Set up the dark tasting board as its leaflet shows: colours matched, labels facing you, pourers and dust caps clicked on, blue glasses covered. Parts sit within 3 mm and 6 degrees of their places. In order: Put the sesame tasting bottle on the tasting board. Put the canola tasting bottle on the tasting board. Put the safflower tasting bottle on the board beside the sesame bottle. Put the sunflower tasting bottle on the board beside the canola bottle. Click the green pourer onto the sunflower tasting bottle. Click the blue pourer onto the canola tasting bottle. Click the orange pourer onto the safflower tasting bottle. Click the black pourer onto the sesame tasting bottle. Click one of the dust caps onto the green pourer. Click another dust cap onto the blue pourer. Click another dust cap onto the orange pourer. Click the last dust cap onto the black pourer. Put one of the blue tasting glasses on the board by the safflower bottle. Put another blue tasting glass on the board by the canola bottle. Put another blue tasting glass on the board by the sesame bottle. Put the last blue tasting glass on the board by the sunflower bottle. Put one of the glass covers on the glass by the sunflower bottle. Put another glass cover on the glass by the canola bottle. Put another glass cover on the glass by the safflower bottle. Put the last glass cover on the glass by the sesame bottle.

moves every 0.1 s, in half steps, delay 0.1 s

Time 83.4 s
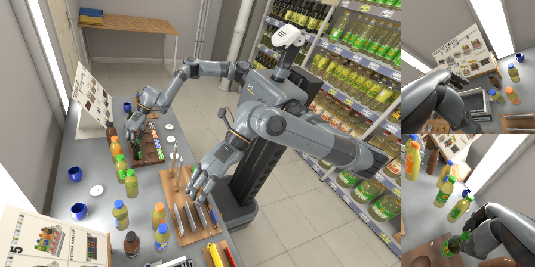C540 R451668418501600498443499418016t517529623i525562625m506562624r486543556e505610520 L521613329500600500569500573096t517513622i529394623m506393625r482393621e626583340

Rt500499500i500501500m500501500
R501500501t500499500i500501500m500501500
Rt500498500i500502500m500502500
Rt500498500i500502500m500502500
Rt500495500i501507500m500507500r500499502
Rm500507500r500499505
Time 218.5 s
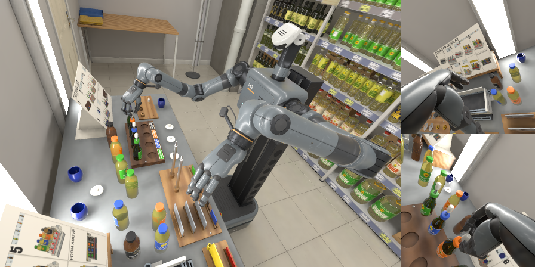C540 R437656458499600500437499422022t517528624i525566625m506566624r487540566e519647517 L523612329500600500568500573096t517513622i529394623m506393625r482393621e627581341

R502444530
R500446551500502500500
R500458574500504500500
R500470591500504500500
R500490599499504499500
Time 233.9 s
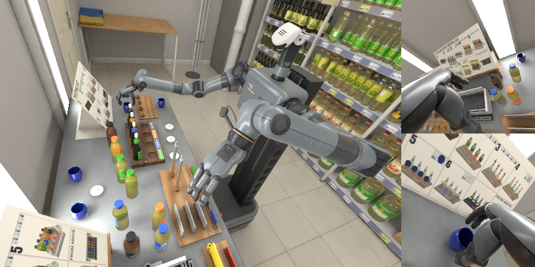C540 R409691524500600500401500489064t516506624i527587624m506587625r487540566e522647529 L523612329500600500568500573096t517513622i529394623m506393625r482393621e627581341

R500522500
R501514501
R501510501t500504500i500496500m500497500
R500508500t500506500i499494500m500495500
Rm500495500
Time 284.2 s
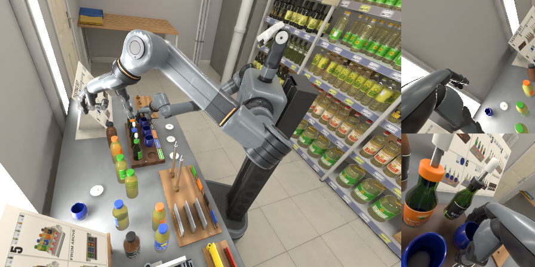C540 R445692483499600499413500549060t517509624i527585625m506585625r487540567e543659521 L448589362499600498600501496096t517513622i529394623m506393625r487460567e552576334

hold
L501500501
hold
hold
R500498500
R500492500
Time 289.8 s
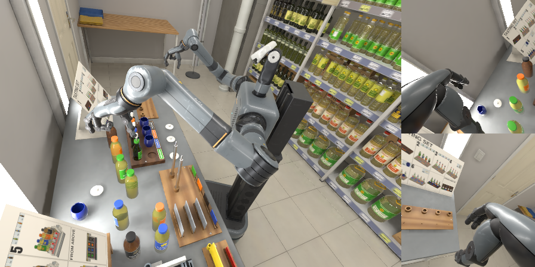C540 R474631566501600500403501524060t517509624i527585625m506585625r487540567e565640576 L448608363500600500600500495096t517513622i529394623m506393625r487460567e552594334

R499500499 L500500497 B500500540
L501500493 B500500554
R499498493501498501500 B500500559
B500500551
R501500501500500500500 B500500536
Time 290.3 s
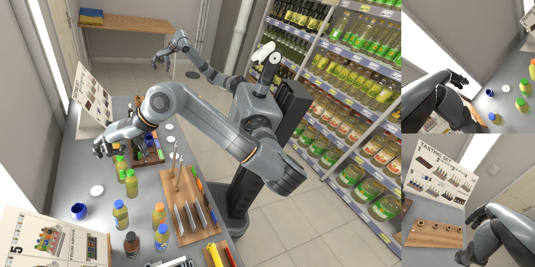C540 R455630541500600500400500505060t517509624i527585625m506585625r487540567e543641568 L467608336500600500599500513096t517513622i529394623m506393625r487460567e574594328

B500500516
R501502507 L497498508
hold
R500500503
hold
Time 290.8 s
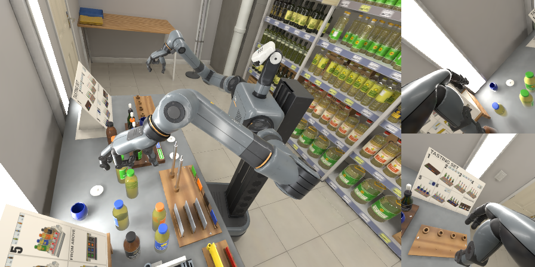C540 R453631538501600500400501502060t517509624i527585625m506585625r487540567e540641566 L470608334500600500599500516096t517513622i529394623m506393625r487460567e577594327

hold
hold
hold
hold
R500494500 L500494500
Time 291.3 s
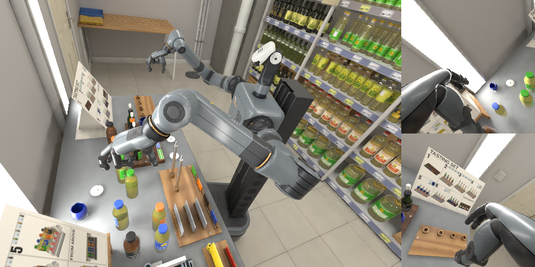C540 R453631538501600500400501502060t517509624i527585625m506585625r487540567e540641566 L470608334500600500599500516096t517513622i529394623m506393625r487460567e577594327

R500482500e500482500 L501482499e500482500
R500468500e501468501 L500470500e503466500
R503458500e500460500 L501458501e500460500
R503450500e496456499 L501448501e494462500
R500452500e497456500 L500452500e496460499
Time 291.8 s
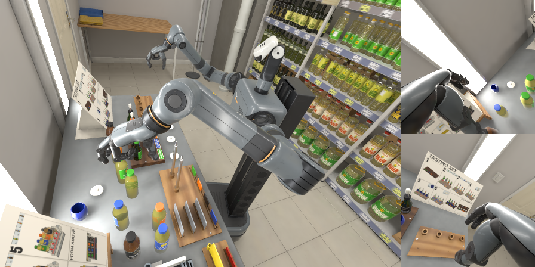C540 R453623538501600500400501502060t517509624i527585625m506585625r487540567e539635566 L470600334500600500599500516096t517513622i529394623m506393625r487460567e577589327

R499456499e500456500 L499456499e500458500
R499458499e500458500 L500460500e500456500
R500458500e500458500 L500458500e500458500
R501460501e501460501 L501458501e500458500
R501460501e500460500 L500458500e500460500
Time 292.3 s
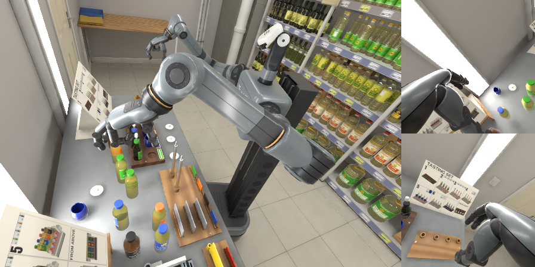C540 R453611538501600500400501502060t517509624i527585625m506585625r487540567e539623566 L470588334500600500599500516096t517513622i529394623m506393625r487460567e576578327

R500460500e500460500 L500460500e500460500
R500460500e500460500 L500462500e501460499
R500458500e500458500 L501458499e501458499
R500456500e500456500 L501456499e501454501
R500458500e500458500 L500458500e501458501
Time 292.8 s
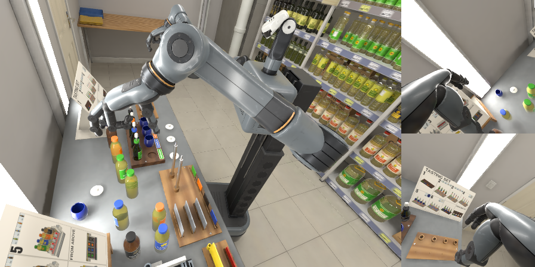C540 R453599538501600500400501502060t517509624i527585625m506585625r487540567e539611566 L470576334500600500599500516096t517513622i529394623m506393625r487460567e576566327

R500464500e503462500 L500464503e503460500
R500474500e507468501 L500474500e506458500
R500486500 L500486500e506472500
hold
hold
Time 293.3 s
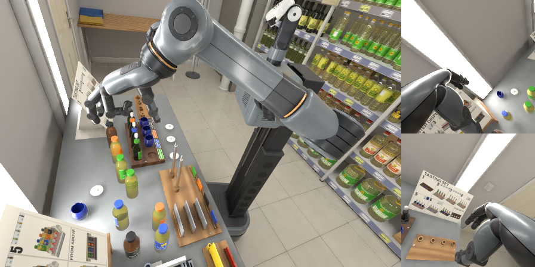C540 R453592538501600500400501502060t517509624i527585625m506585625r487540567e540602566 L470570334500600500599500516096t517513622i529394623m506393625r487460567e578556327

hold
hold
hold
L501498499 B500500495
B500500483
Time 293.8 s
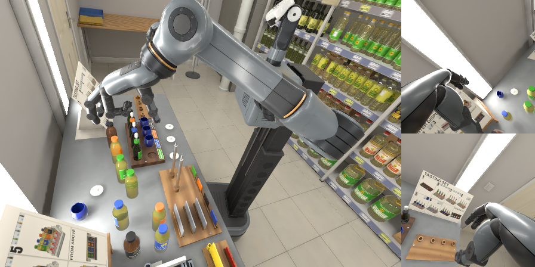C540 R453592538501600500400501502060t517509624i527585625m506585625r487540567e540602566 L470570334500600500599500516096t517513622i529394623m506393625r487460567e577556327

B500500466
R501500504 L497498506 B500500450
R503502508 B500500438
L499498510 B500500432
B500500429
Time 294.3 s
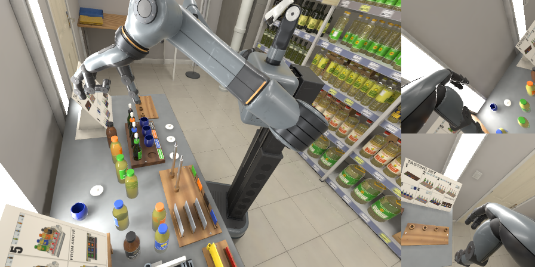C540 R469592561501600500402501518060t517509624i527585625m506585625r487540567e556602573 L452569356500600500600500500096t517513622i529394623m506393625r487460567e561556331

B500500432
B500500437
B500500447
L500500497 B500500460
R499498499 B500500476
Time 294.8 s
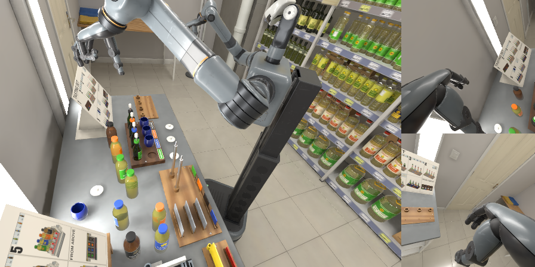C540 R498592588500600499409500540060t517509624i527585625m506585625r487540567e587602580 L435569393500600500597500477096t517513622i529394623m506393625r487460567e532556344

R497498497 L500500494
R497498494 L500500492
hold
hold
hold
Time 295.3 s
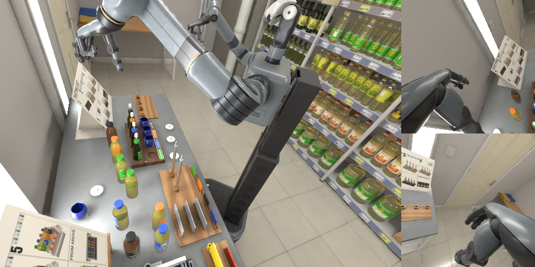C540 R501592590500600500410501543060t517509624i527585625m506585625r487540567e592602580 L433570396500600500597500474096t517513622i529394623m506393625r487460567e528556347

hold
hold
hold
hold
L497514492t500496501i500503501m500504500
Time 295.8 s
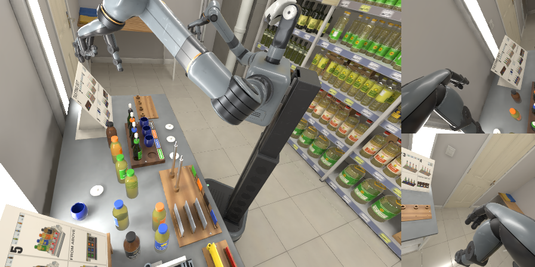C540 R501592590500600500410501543060t517509624i527585625m506585625r487540567e592602580 L433569396500600500597500474096t517513622i529394623m506393625r487460567e528556347

L494530486500498500500t500491502i499509501m500510500
L490552473500496500500t500489501i499511501m500512500
L487570462500494500500t500489501i499512500m500512500
L486584455500492500500t500491500m500507500
L483590452500492500500t500489501i500505501m500505500r500500499
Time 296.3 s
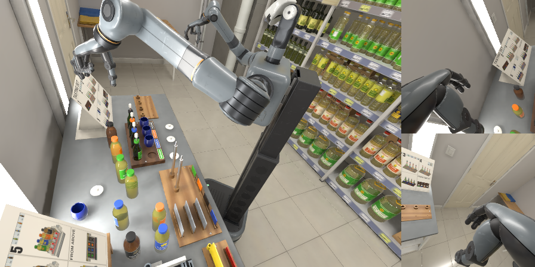C540 R501592590500600500410501543060t517509624i527585625m506585625r487540567e592602580 L431582390500600499597500477077t517500624i528407625m506407625r487460567e533555345

L481592453501494501500t500499500i500502500m500502500r500500501
L481590453501494501500t500499500r500500501
L483588455500492500500t500485499i499508500m500508499r500500499
L483590455500492500500t500500499i500501500m500502500r500500499
L483592455500492500500t500494500i500504500m500504500
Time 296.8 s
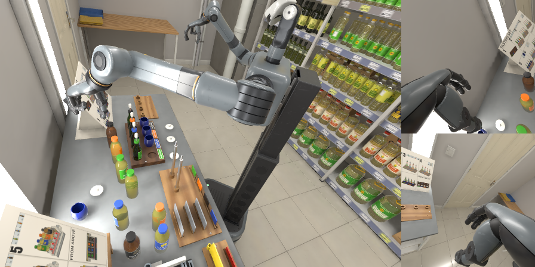C540 R501592590500600500410501543060t517509624i527585625m506585625r487540567e592602580 L426610376500600500599500485056t517487624i527415625m506414624r487460566e536555344

L483590455500492500500t500506500i500498500m500499501r500500501
L484592456500494500500
L484592456501494501500t500504500m500499500
L484592456501492501500
L483590458500492500500
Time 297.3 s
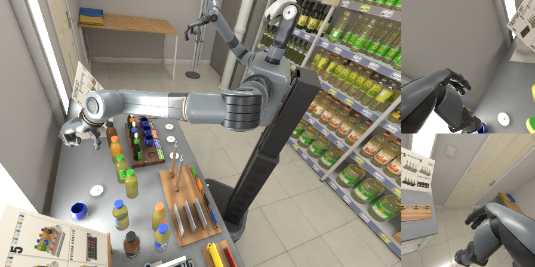C540 R501592590500600500410501543060t517509624i527585625m506585625r487540567e592602580 L422632365500600500600500490063t517493624i527413625m506413625r487460567e532560344

L483592458500494500500
L484592456499494501500
L484592456499494501500
L484594456500492500500
L483594458500492500500e470554513
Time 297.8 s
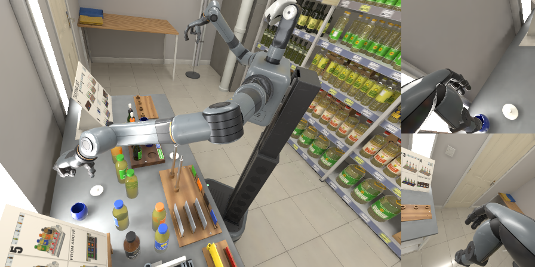C540 R501592590500600500410501543060t517509624i527585625m506585625r487540567e592602580 L418657353501600500600499496064t517493624i527413625m506413625r487460567e525571344

L484592459499494501500e468556516
L481586462499494501500e469562520
L486582463499494501500e473564521
L489560475500496503500e479550518
L494538483e486530514
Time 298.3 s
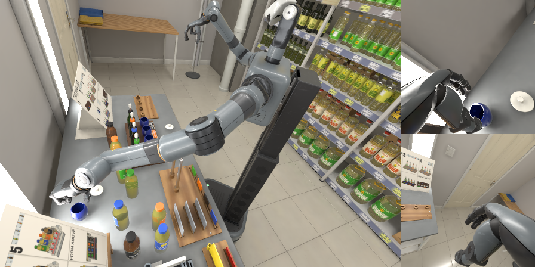C540 R501592590500600500410501543060t517509624i527585625m506585625r487540567e592602580 L414681343501600500600499502064t517493624i527413625m506413625r487460567e517588349

L497518492499498501500
hold
hold
L500500500
hold
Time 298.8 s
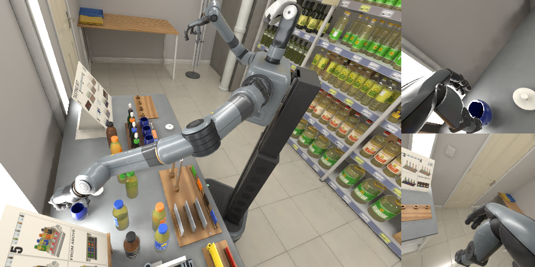C540 R501592590500600500410501543060t517509624i527585625m506585625r487540567e592602580 L413685341500600500600500503064t517493624i527413625m506413625r487460567e515592351

L503506497
L507512496
L507520499501500499500
L506528500
L503532500
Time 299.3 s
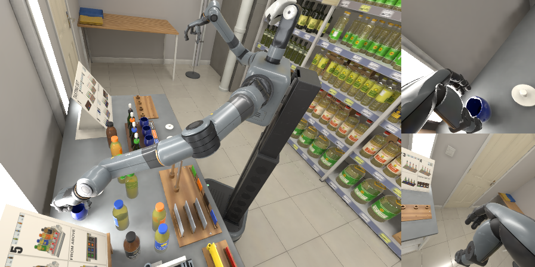C540 R501592590500600500410501543060t517509624i527585625m506585625r487540567e592602580 L415688341501600501600499503064t517493624i527413625m506413625r487460567e515593351

L499532499
L499526499
L500520500
L501516499
L501512499t500498500i500501500m500503500
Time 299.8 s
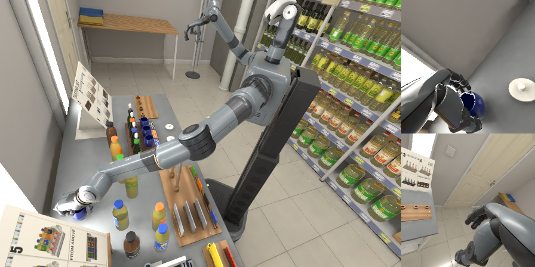C540 R501592590500600500410501543060t517509624i527585625m506585625r487540567e592602580 L415695341501600501600499503064t517493624i527413625m506413625r487460567e513599354

L500506500t500496500i500503500m500505500
L500502500m500505500
L500502500t500496500i500503500m500505500
Lt500496500i500504500m500505500
Lt500496500m500505500
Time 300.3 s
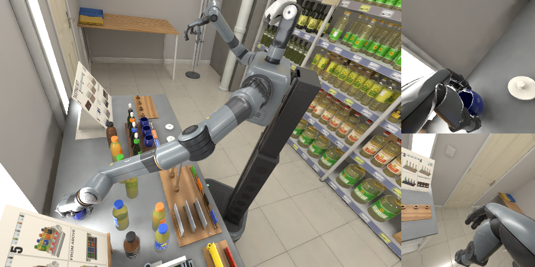C540 R501592590500600500410501543060t517509624i527585625m506585625r487540567e592602580 L415697341501600501600499503055t517490624i527416625m506419625r487460567e513600355

Lt500496500i500504500m500505500
Lt500501500i500505500m500500499
Lm500499500
Lt500497500i500501500m500502500
Lt500490499i500502499m500505499r500500498
Lt501484498i500505499m500508498r500500497
Lt501484498i500506499
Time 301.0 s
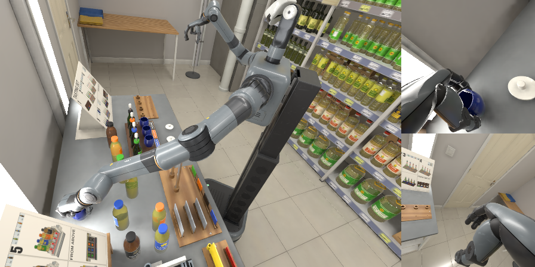C540 R501592590500600500410501543060t517509624i527585625m506585625r487540567e592602580 L415697341501600501600499503050t517488624i527420625m506422624r487460566e513600355

Lt501485498i499508499m500508498r500500497
Lr500500497
hold
L501498499r500500497
hold
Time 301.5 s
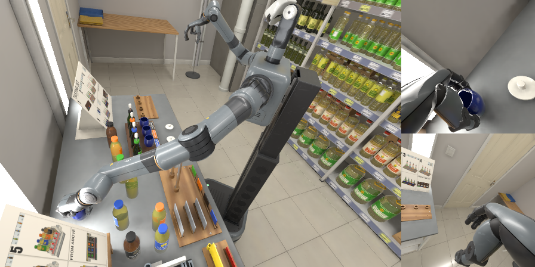C540 R501592590500600500410501543060t517509624i527585625m506585625r487540567e592602580 L415697341501600501600499503048t517487623i527421625m506422624r487460562e513600355

hold
L500498500r500499497
hold
L500490500
L500478500
L501454499r500499499
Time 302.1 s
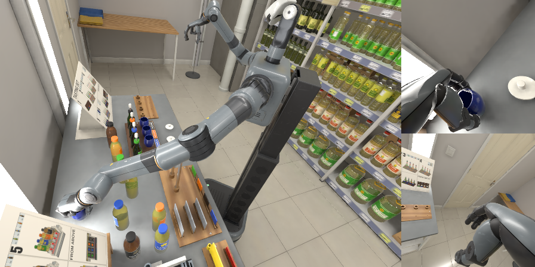C540 R501592590500600500410501543060t517509624i527585625m506585625r487540567e592602580 L415695341501600501600499503048t517487623i527421625m506422624r487459557e513599354

L501426501
L503404500
L503394503
L501388501
L501388501
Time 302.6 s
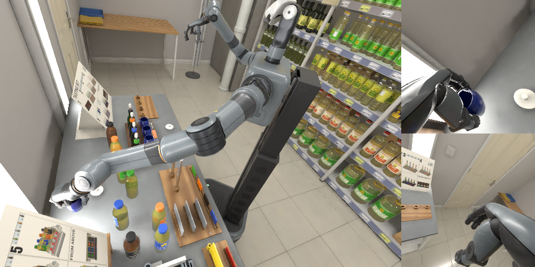C540 R501592590500600500410501543060t517509624i527585625m506585625r487540567e592602580 L415676340501600500600499503048t517487623i527421625m506422624r486458557e518586348

L501388501
L501390501499500499500
L501390501
L500388500
L500388500
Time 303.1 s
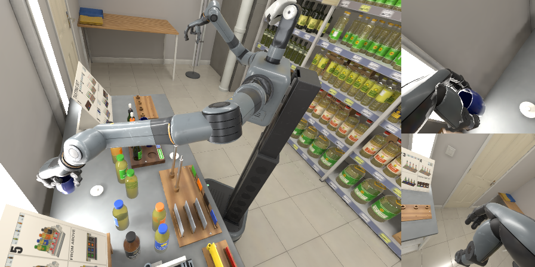C540 R501592590500600500410501543060t517509624i527585625m506585625r487540567e592602580 L415646341500600499600500503048t517487623i527421625m506422624r486458557e525570345

L500390500
L501392501
L500396500500502500500
L500414500
L500438500
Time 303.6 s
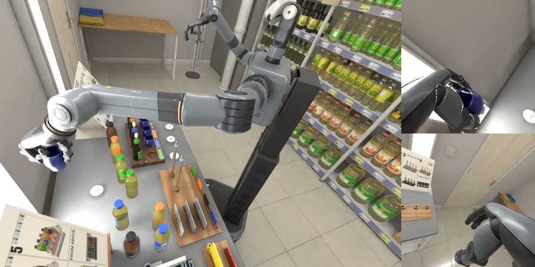C540 R501592590500600500410501543060t517509624i527585625m506585625r487540567e592602580 L415615341500600500600500502048t517487623i526421625m506422624r486458557e529561345

L500466500
L500486500
hold
hold
hold
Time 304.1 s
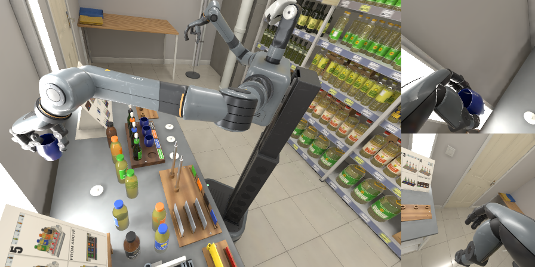C540 R501592590500600500410501543060t517509624i527585625m506585625r487540567e592602580 L415608341501600500600499502048t517487623i526421625m506422624r486458557e529561345

B500500505
B500500519
R499500499 L500500497 B500500539
L501500493 B500500554
R497498492 B500500558
B500500551
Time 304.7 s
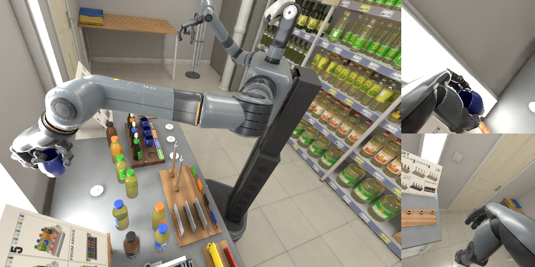C540 R488593580500600499406501534060t517509624i527585625m506585625r487540567e579602579 L426608324501600499599499512048t517487623i526421625m506422624r486458557e540561339

B500500538
R504500507 B500500518
hold
R501502510 L499496510
hold
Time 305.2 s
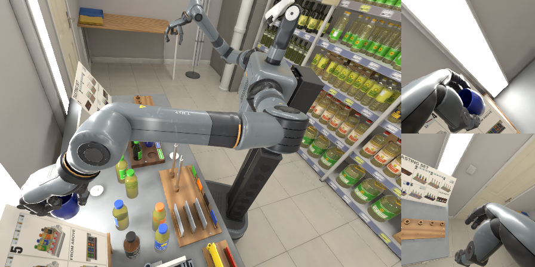C540 R474592565501600500403501523060t517509624i527585625m506585625r487540567e564602576 L443608303500600500597499524048t517487623i526421625m506422624r486458557e554561332

hold
R501498496
hold
hold
hold
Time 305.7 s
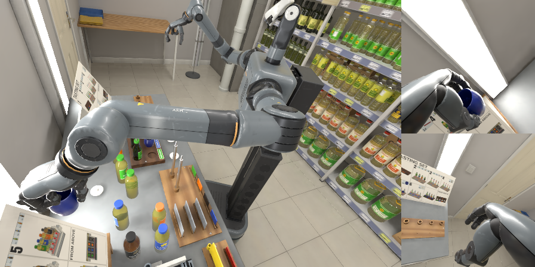C540 R474592566500600500403500523060t517509624i527585625m506585625r487540567e565602576 L442608304501600500597499523048t517487623i526421625m506422624r486458557e553561333

hold
L503504511500506500500
L507510524500512500500
L511518542500520500500
L513524561500530500500
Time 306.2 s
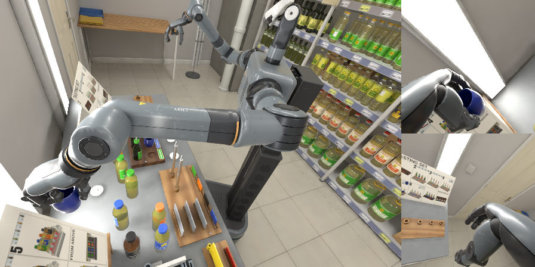C540 R474592566501600500403501523060t517509624i527585625m506585625r487540567e565602576 L443610308501600500598499517048t517487623i526421625m506422624r486458557e555559333

L516528572500534500500
L517530576500536500500
L516532575500538500500
L516532575501538499500
L516532575501536499500
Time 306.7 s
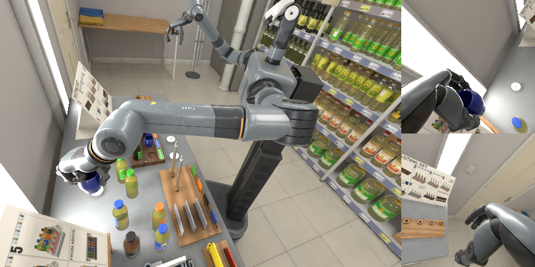C540 R474592567501600500403501523060t517509624i527585625m506585625r487540567e565602576 L447618328500600499599500484048t517487623i526421625m506422624r486458557e558556333

L516532575500536500500
L517534576500536500500
L517534576501536499500
L517534573501536499500
L514534573501538501500
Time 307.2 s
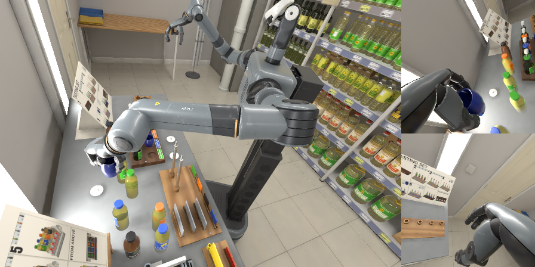C540 R474592567500600500403501523060t517509624i527585625m506585625r487540567e565602576 L451626346501600499589499455048t517487623i526421625m506422624r486458557e558557333

L516536575501538501500
L516536575501536499500
L516538575501536499500
L516538575500536500500
L517540576500538500500
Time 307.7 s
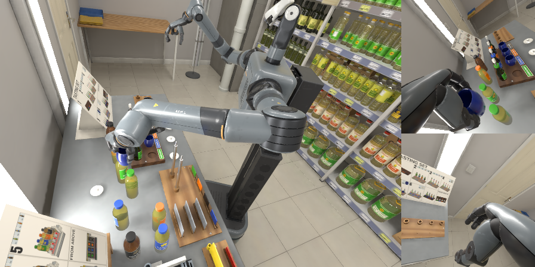C540 R474592566500600500403501523060t517509624i527585625m506585625r487540567e565602576 L455636366500600500568500427048t517487623i526421625m506422624r486458557e553562332

L517538573500536500500
L516538575500536500500
L516540575500536500500
L516540575501536501500e459538510
L516542575500536500500e459538513
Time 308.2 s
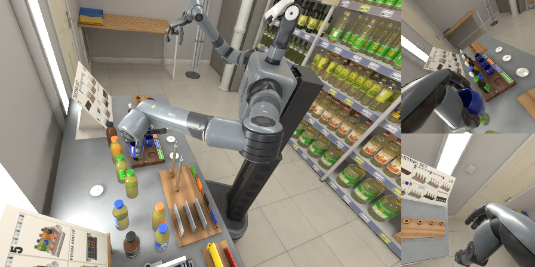C540 R474592566500600500403501523060t517509624i527585625m506585625r487540567e565602576 L460649389500600499536499407048t517487623i526421625m506422624r486458557e542574333

L516542575500538500500e455544517
L517544573500538500500
L516544572501536501500
L516550572500534500500
L513562566500532500500
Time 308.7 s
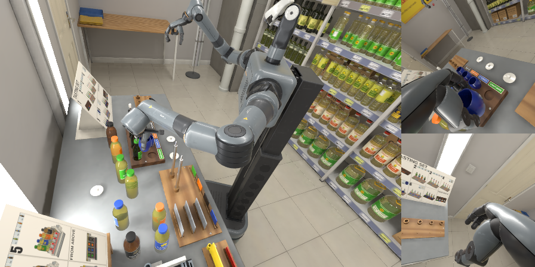C540 R474592566500600500403501523060t517509624i527585625m506585625r487540567e565602576 L463659407500600500505500400048t517487623i526421625m506422624r486458557e533584338

L510574558500528500500
L509582548500522500500e466552537
L509582540501518501500e473548535
L507564527501514501500e479536530
L504542516499508501500e489524520
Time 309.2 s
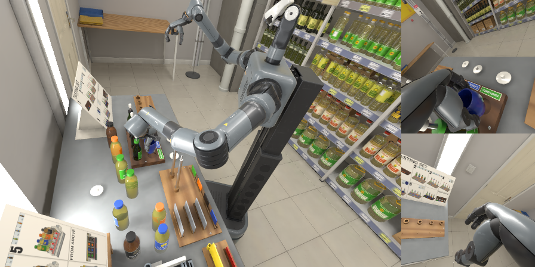C540 R474592567501600500403501523060t517509624i527585625m506585625r487540567e565602576 L466680422500600500481500402048t517487623i527421625m506422624r486458557e522599348

L501520507
hold
L501498499501500501500
hold
L500500500500500500500
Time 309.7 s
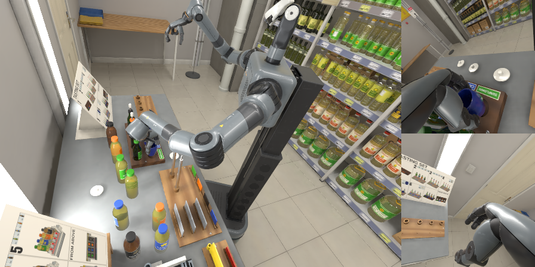C540 R474592567500600500403501523060t517509624i527585625m506585625r487540567e565602576 L467685424500600500477499403048t517487623i526421625m506422624r486458557e521602350

hold
L501502501
L501506501
L503512503
L503514503
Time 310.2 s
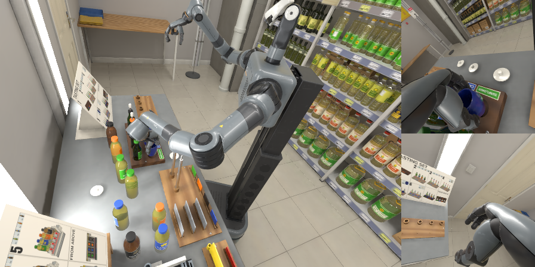C540 R474592567500600500403501523060t517509624i527585625m506585625r487540567e565602576 L467686425500600500477499403048t517487623i526421625m506422624r486458557e521602350

L500514503
L499512501
L500510503
L500510503
L499512501
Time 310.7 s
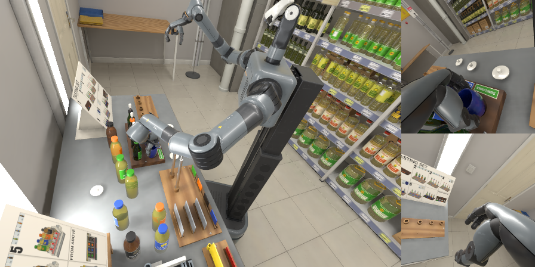C540 R474592567500600500403501523060t517509624i527585625m506585625r487540567e565602576 L467690425500600500477499403048t517487623i526421625m506422624r486458557e521605352

L500514500
L500512500
L499510499
hold
hold
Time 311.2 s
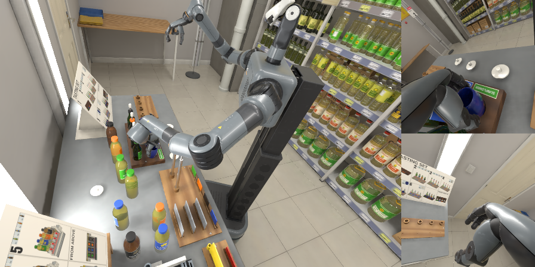C540 R475592567500600500403500523060t517509624i527585625m506585625r487540567e565602576 L467692426499600499477499403048t517487623i527421625m506423624r486458557e520606353

L500502497
L500496497
L500488497
L501484496
L501488499
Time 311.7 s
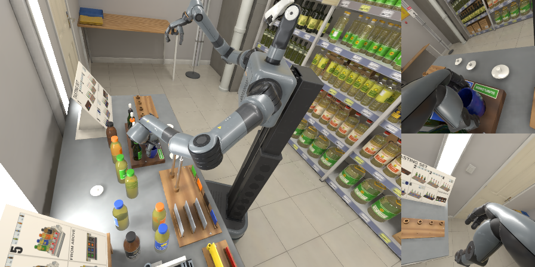C540 R474592567501600500403501523060t517509624i527585625m506585625r487540567e565602576 L467691425500600499477499403048t517487623i526421625m506423624r486458557e521605352

hold
L500498500
hold
hold
hold
